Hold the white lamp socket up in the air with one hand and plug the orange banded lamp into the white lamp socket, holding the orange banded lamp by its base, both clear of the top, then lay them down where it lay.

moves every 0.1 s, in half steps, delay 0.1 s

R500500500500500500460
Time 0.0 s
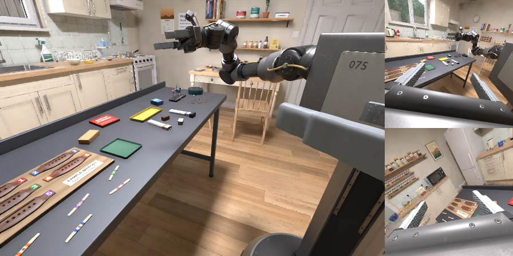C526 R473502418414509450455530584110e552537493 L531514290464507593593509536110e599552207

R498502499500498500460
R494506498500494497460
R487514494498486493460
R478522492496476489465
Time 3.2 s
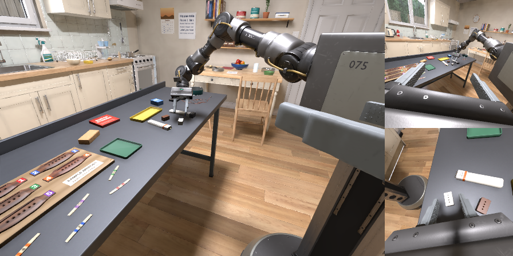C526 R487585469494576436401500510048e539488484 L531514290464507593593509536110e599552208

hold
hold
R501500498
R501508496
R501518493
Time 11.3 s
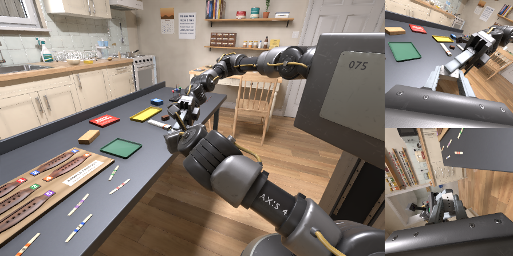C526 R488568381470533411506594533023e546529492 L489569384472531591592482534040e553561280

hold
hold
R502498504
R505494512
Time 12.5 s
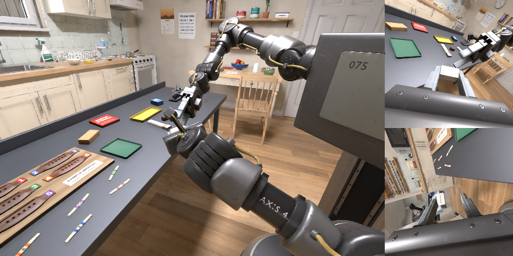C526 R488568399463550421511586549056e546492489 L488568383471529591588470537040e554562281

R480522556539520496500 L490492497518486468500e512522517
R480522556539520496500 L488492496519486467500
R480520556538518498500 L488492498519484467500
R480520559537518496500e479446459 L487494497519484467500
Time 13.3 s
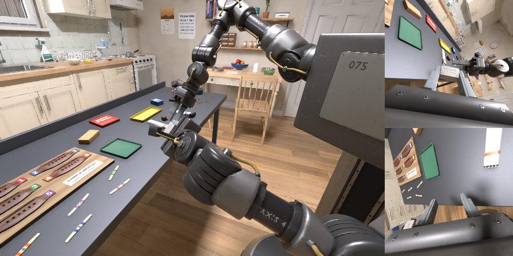C526 R480576423452582468532550581056e540470475 L483565382464520591555426538040e558569287

R482518560537518496500 L487492497519484467500
R483520559537518496500 L487492497519484467500e506508508
R484522557538518498500e445492437 L487494497519486467500e503504503
R484520557538518498500e451510452 L488494496518486468500e500500497
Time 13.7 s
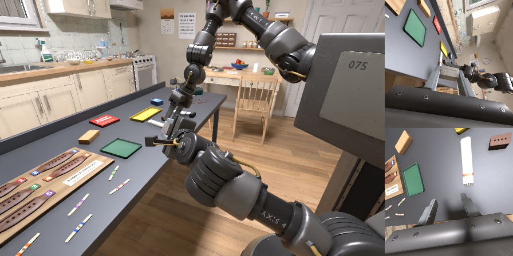C526 R477580435452588497543527586056e531464463 L480564382458517589532411532040e560571289

R483520559537518496500e452520461 L488494496518486468500e501502498
R486520555534518497500e452524461 L490494497516486471500
R489514542527514499500e461522466 L491496498513490477500
R494508526518510500500e472518477 L494496498508494484500e499500502
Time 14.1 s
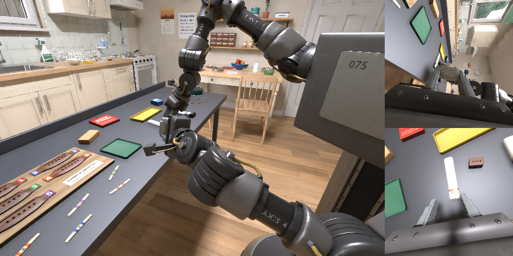C526 R474585446455586523554506584056e521467454 L478563381453516587509403523040e560571289

R497504513511504499500e485510487 L498498499505496491500
hold
R500500503
L500498500
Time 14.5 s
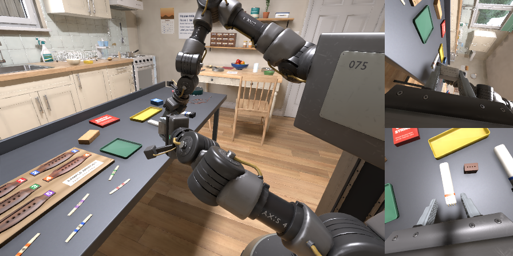C526 R473585448456585530556500583056e517470451 L477562381452516586503402520040e561572290

hold
R500502500
R499508502e498512509
R497518503e496524517
R492532506500502500500e493540525
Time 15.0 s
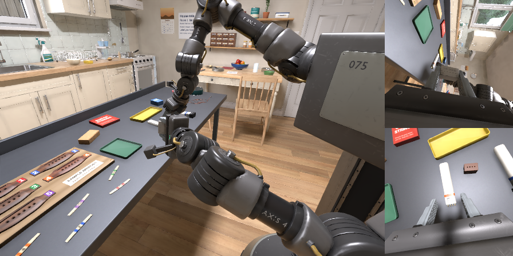C526 R473586449456585530556500583056e517471452 L477562381452516586503402520040e560572290

R488540508e488544518
R488544508e484540510
R491536505e484530500
R493524505e492520504
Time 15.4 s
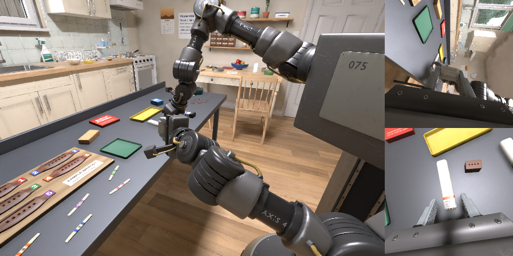C526 R471594450457585531557499582056e515479455 L477562381452516586503402520040e560572290

R497514503e496512502
R497506500e499504502
hold
R500500500
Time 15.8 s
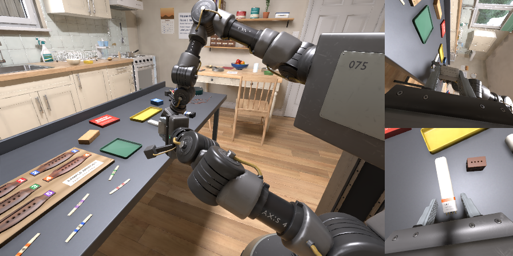C526 R470597451456585531557500582056e513482455 L477562381452516586503402520040e560572290

R502500501500500500460
R502500501500500500460
R500500500500500500460
R501500498500500500460
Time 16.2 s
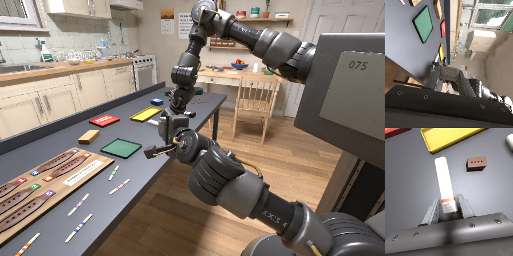C526 R469597451456585531557500582035e513482455 L477562381452516586503402520040e560572290

R501500498500500500469
hold
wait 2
R500490500 L498500499503498497500
R500480500 L497498497504498493500
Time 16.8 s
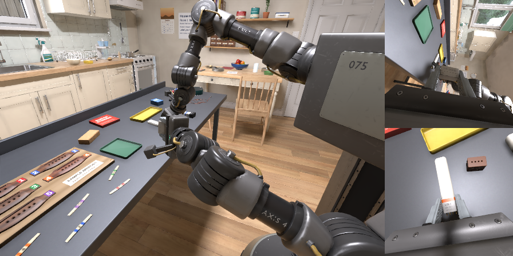C526 R470597451456585531557500582031e513482455 L477562381452516586503402520040e560572290

R500464497497500500500 L496496499507496488500e497496495
R499452492496500502500 L496496499510492482500e496494489
R496450479489500504500 L493496496512490479500
R494454464482500503500 L491496495515488476500
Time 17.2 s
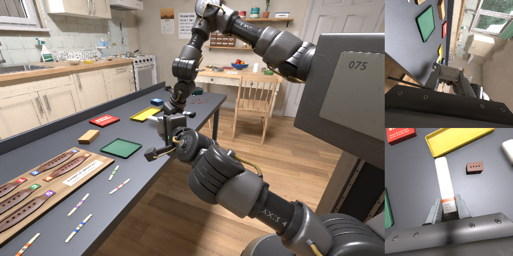C526 R469590450456585528557502582031e517478457 L476562381450516585493401514040e560571289

R492468450472502506500 L491496495516488474500e501502506
R489476437465502508500 L491496498514488473500e497498500
R487482430464500509500 L490496497513488475500e497496500
R486482429461500510500 L490496497513488475500e497496500
